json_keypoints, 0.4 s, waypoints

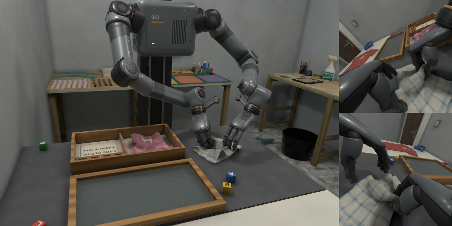R 400 114 29, 19 32 -93, 85 -53 -1, 0, tips 17 34 124, 24 51 125, 6 51 125, -13 48 121. L 472 181 66, -9 -9 -99, -50 87 -3, 74, tips 17 -1 123, 28 -91 125, 6 -92 125, -17 -92 121. Base. Camera 1278 -391 541, -88 31 -36, 32 95 4
{"right": {"points": [377.1, 75.8, 141.0, 391.1, 119.0, 29.5, 408.0, 108.4, 29.3], "thumb": [17.3, 34.4, 123.6], "index": [23.8, 50.6, 125.0], "middle": [5.6, 50.7, 125.2], "ring": [-12.7, 47.9, 120.5]}, "left": {"points": [483.3, 191.8, 185.3, 448.7, 221.2, 64.8, 495.4, 140.1, 68.0], "thumb": [16.9, -1.4, 123.4], "index": [27.7, -91.5, 124.7], "middle": [5.6, -91.5, 124.6], "ring": [-16.6, -91.7, 121.2]}, "base": [0.0, 0.0, 0.000]}

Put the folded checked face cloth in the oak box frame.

{"right": {"points": [377.0, 75.8, 141.1, 391.0, 119.0, 29.6, 407.9, 108.4, 29.4], "thumb": [20.2, 62.5, 112.3], "index": [22.7, 32.5, 116.6], "middle": [5.6, 40.8, 120.1], "ring": [-12.8, 47.8, 120.5]}, "left": {"points": [464.5, 176.7, 165.7, 437.5, 211.0, 44.5, 485.3, 130.3, 47.3], "thumb": [17.1, -1.0, 123.4], "index": [27.6, -91.7, 124.7], "middle": [5.6, -91.8, 124.6], "ring": [-16.6, -91.9, 121.2]}}
